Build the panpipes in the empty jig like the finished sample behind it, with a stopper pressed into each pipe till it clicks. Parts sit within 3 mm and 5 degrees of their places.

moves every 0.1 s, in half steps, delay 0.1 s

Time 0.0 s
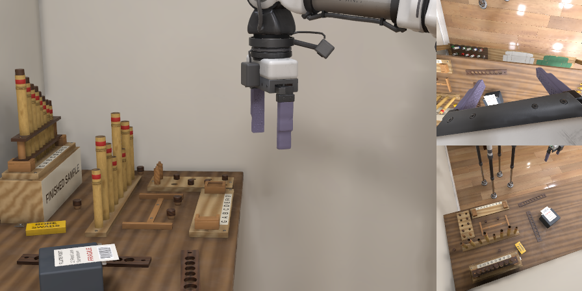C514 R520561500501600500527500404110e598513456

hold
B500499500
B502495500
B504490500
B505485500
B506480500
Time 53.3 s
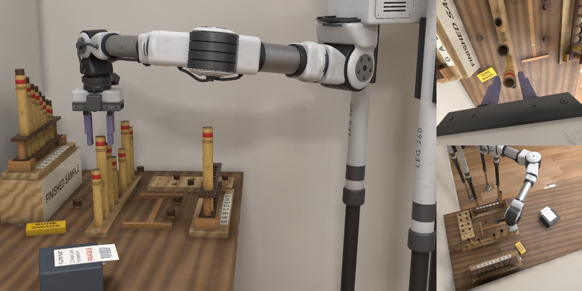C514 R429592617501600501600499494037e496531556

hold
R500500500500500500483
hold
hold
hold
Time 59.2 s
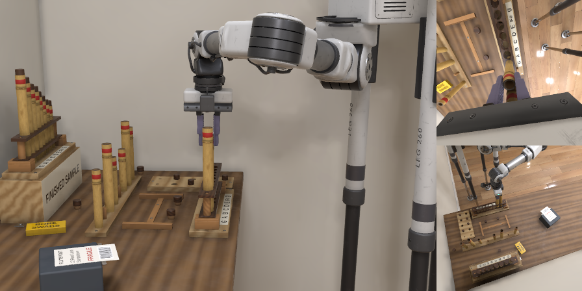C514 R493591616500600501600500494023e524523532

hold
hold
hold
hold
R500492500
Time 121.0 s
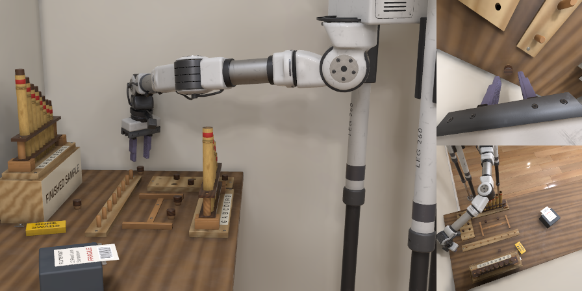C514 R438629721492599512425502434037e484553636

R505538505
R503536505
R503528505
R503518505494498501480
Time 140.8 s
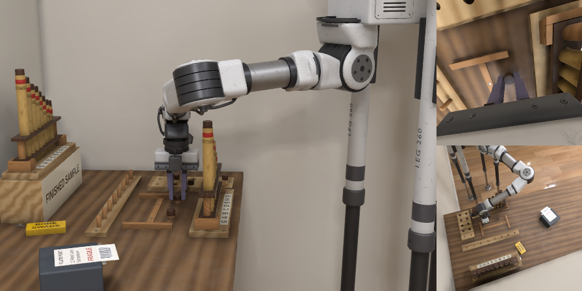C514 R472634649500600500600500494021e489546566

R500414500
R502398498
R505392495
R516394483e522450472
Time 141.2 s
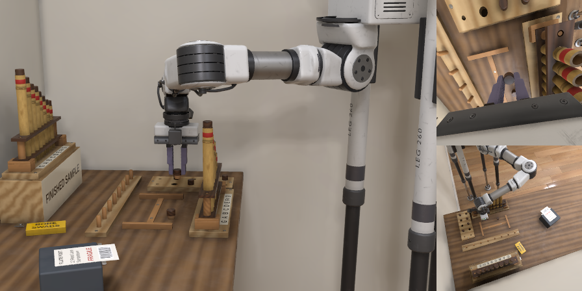C514 R472613649500600500600500494021e491534563

R529402467
R542416449
R551428434
R556434429
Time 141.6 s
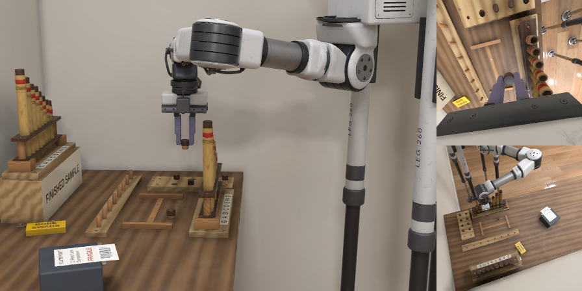C514 R481594639500600500600500494021e501524551

R558440430
R550450438
R540464449
R527486466
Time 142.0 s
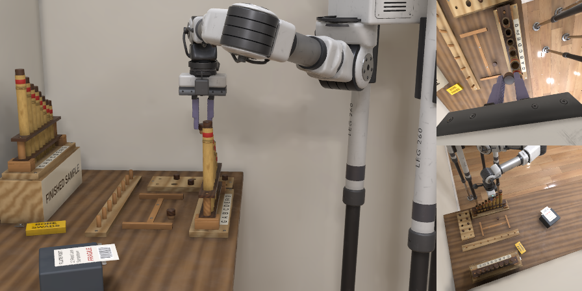C514 R492582626500600500600500494021e516519539

R513502484
R505508495
hold
R500502500
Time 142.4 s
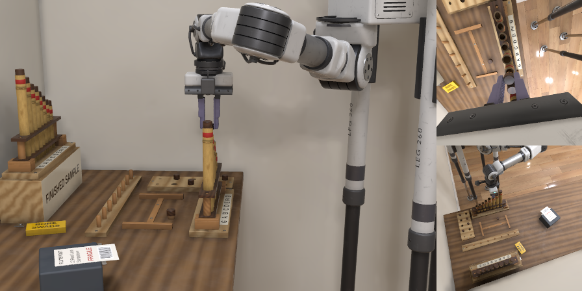C514 R494583623500600500600500494021e518520537

hold
hold
R500508500
R500514498
R500518498
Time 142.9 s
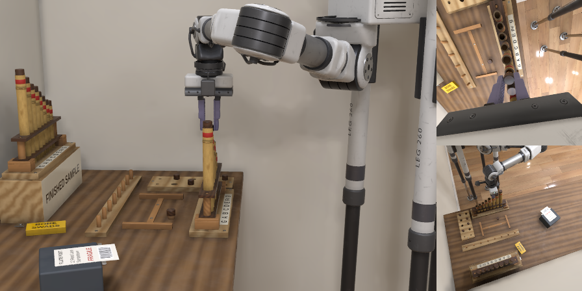C514 R494585623500600500600500494021e518520537

R500518498
R500516500
R500514500
R500512500
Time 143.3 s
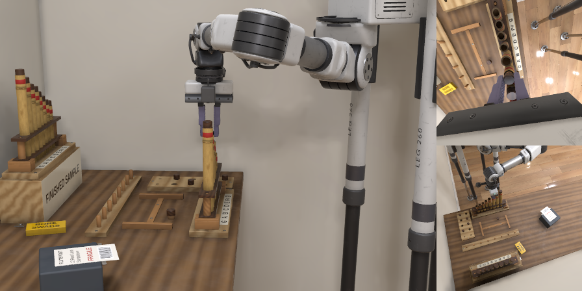C514 R494588623500600500600500494021e517522537

R500510500
R500506500
hold
hold
R500502500500500500514
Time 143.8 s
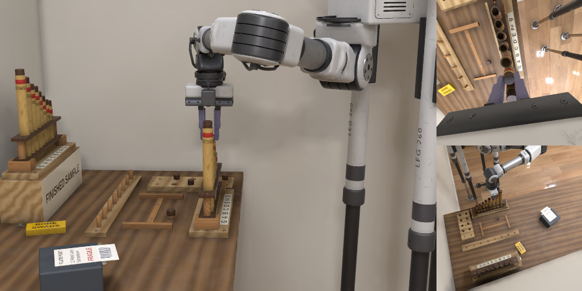C514 R494589623500600500600500494021e517523537

hold
hold
hold
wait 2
R500498500
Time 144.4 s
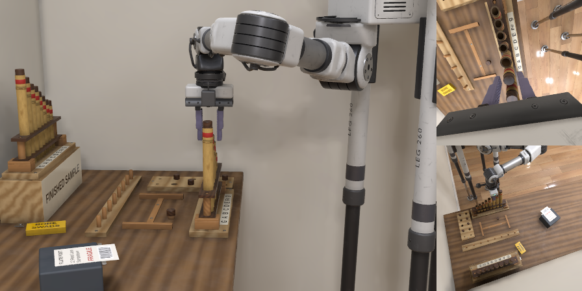C514 R494590623500600500600500494035e517523537

R500486500
R498474500
R495460503
R492454511500500500503
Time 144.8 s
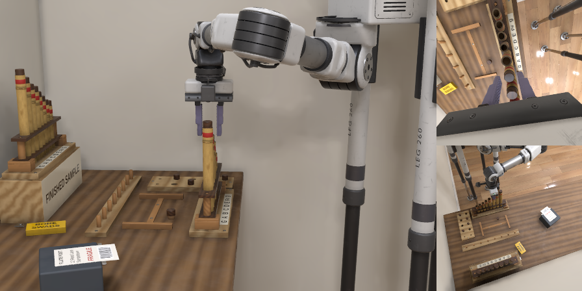C514 R493584623500600500600500494035e518520537

R479474523
R465502532
R450530537
R439550531500500500503
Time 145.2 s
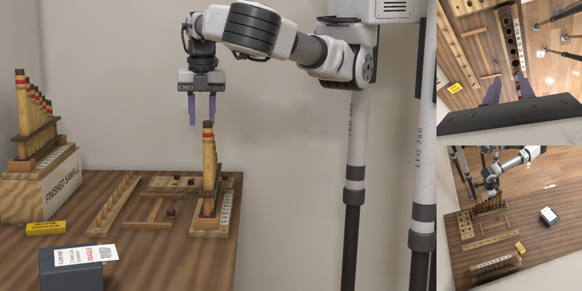C514 R486584630500600500600500494038e510519543

R434560504
R433566477
R444576465
R459586468
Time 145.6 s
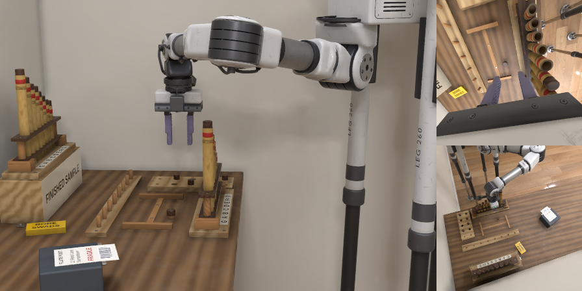C514 R473598627501600500600499494038e506527544

R475596479
R488600488
R497596495
R498584500e491552506
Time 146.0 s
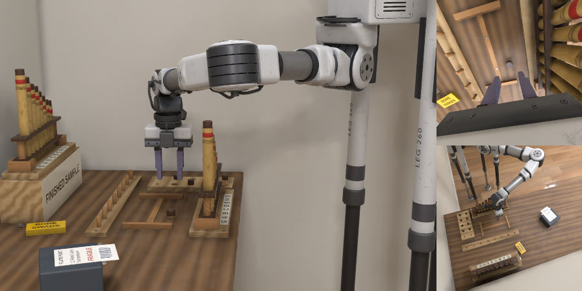C514 R469619624501600500600499494038e505538544

R500560500
R500538498
R500518500
hold
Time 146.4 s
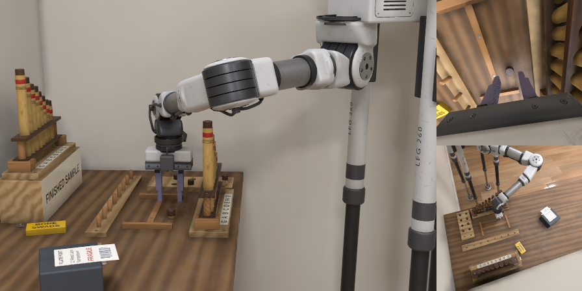C514 R469629624500600500600500494038e504544545

hold
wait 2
R500508498
R500518498
R500528500
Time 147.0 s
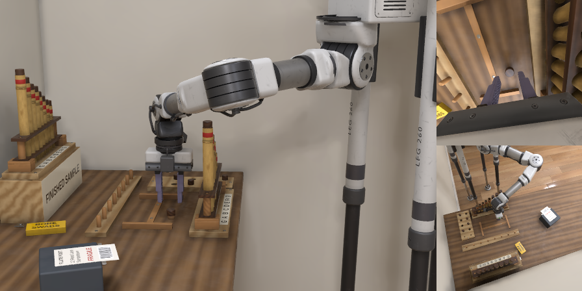C514 R469630624500600500600500494038e504545545

R502532500
R502528500
R500520500
R500512500
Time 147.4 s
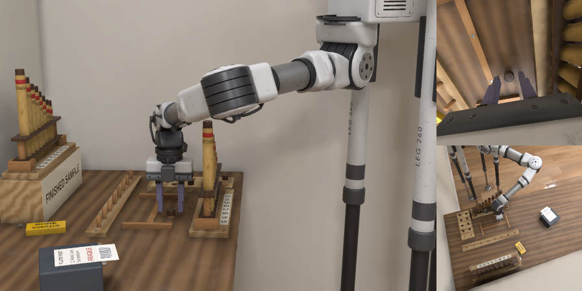C514 R470636624500600500600500494038e504548546

hold
hold
R500500500500500500480
hold
hold
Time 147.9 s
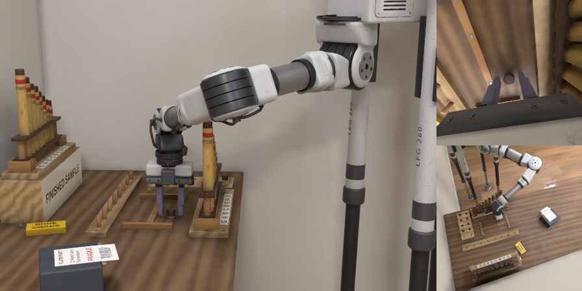C514 R470637624500600500600500494038e504549546

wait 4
R500500500500500500497
R500500500500500500497
R500500500500500500497
R500500500500500500497
R500500500500500500497
hold
hold
R500486500
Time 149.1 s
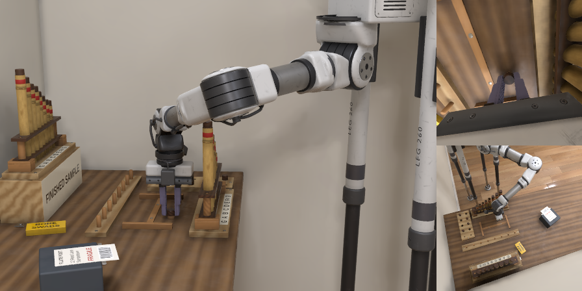C514 R470637624500600500600500494021e504549546

R500470500
R500444500
R502422502
R507406507
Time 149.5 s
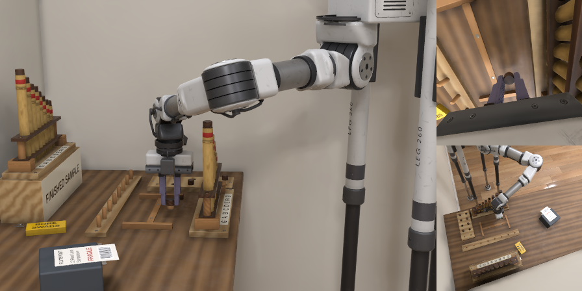C514 R470626624500600500600500494021e504542544

R511402516
R521406530
R530414544
R542420547
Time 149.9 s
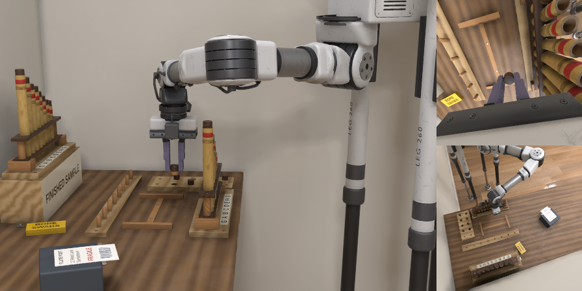C514 R474605630500600500600500494021e504531546

R554424539
R564428514e513468496
R569432493
R561446479
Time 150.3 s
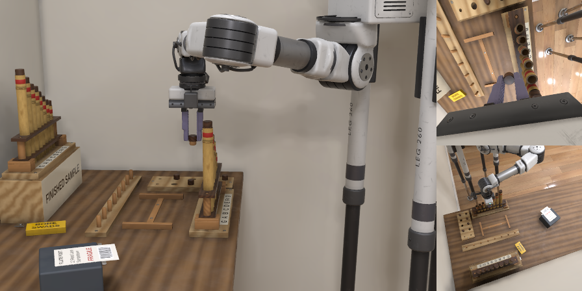C514 R487589634500600500600500494021e506523546

R547464478
R529486485
R514502492
R505508497
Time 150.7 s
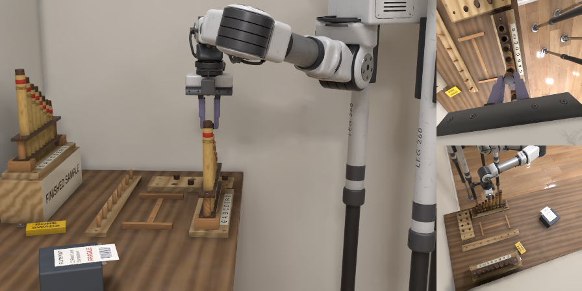C514 R494585631500600500600500494021e511521542

R500506500
hold
hold
hold
R500506498
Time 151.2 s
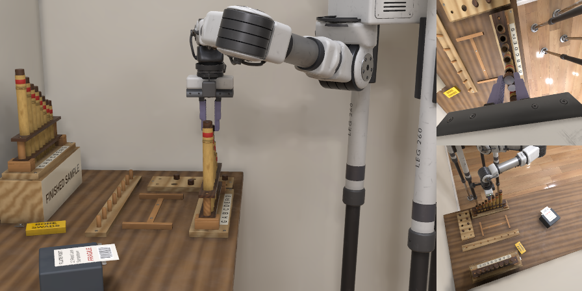C514 R494586631500600500600500494021e511521542

R500514498
R500518498
R500516500
R502514500
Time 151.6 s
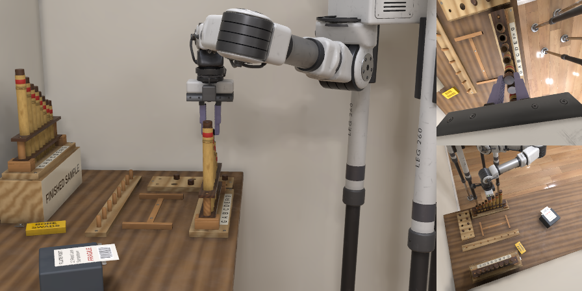C514 R494589630500600500600500494021e510522542

R502514500
R500514500
R500512500
hold
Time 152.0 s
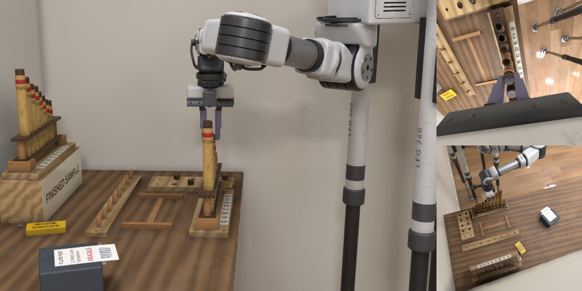C514 R494592630500600500600500494021e510524542

hold
hold
R500500500500500500514
hold
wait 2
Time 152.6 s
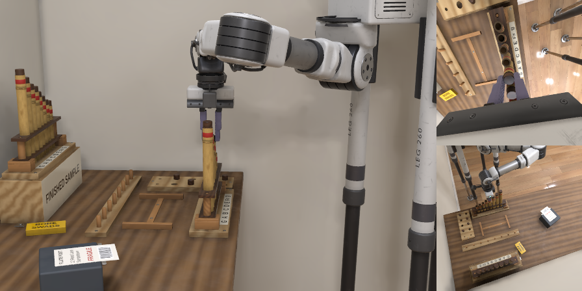C514 R494592631500600500600500494032e510524542

hold
hold
R500492500
R500480500
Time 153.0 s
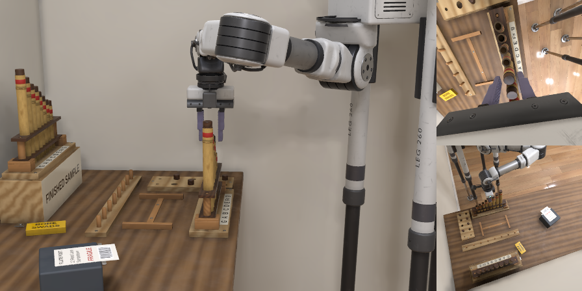C514 R494591631500600500600500494035e510523542

R497474504
R496478511500500500497
R488494530
R480516553
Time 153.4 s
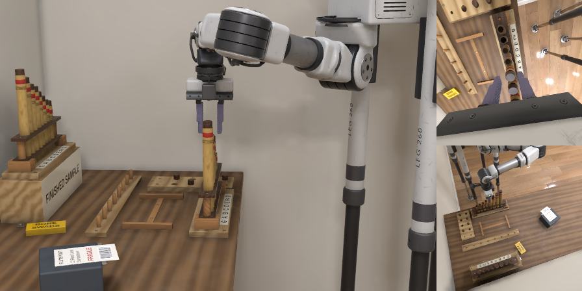C514 R493587634500600500600500494032e508521545

R472534572
R468546583
R467552587
R465554589
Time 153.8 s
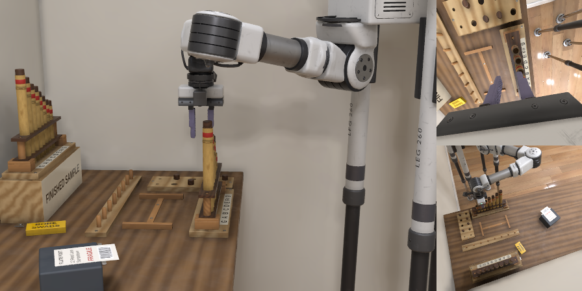C514 R486597651501600500600499494032e493525562

R465554589
R465552589
R467552589502500500500
R465554589
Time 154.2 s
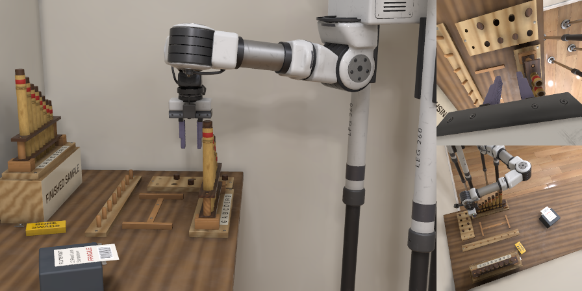C514 R479608670501600500600499494032e483532582

R465554587
R465554587
R468552583
R471552576
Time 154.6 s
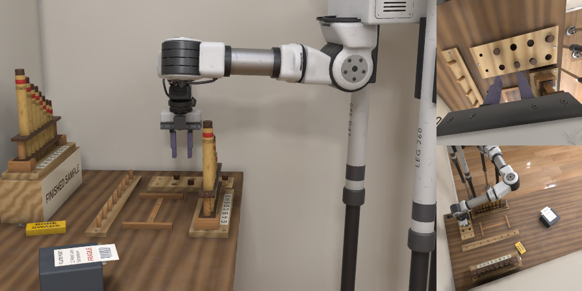C514 R471620688501600500600499494032e479540601

R477544557
R486534532
R493520513
hold
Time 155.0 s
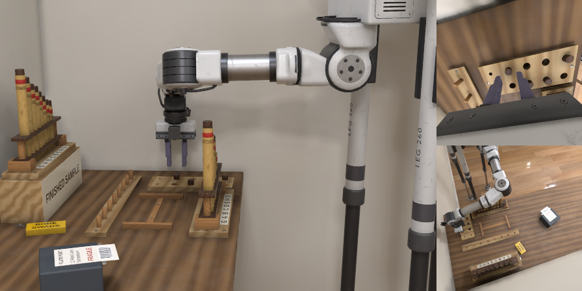C514 R468628697501600500600499494032e479546610

hold
hold
R500508500
R500518500
R500528498
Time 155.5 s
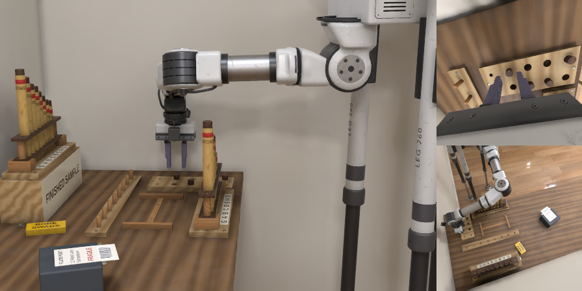C514 R468629697500600500600500494032e479547611

R500530498
R500526500
R498520500
R498512500
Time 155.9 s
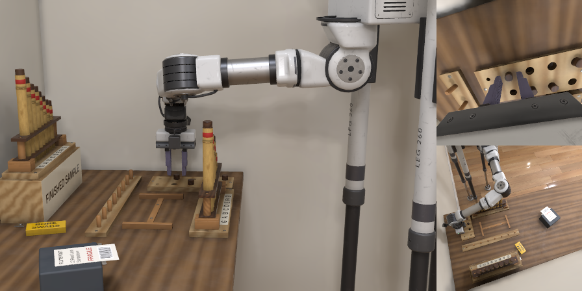C514 R468635697500600500600500494032e479550611

R500504500
hold
R500498500500500500481
hold
R500500500
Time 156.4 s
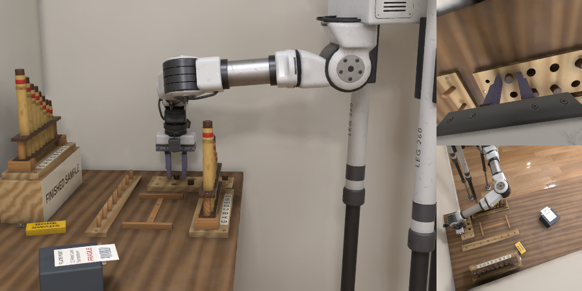C514 R468636697500600500600500494032e479550611

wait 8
R502502500
hold
hold
hold
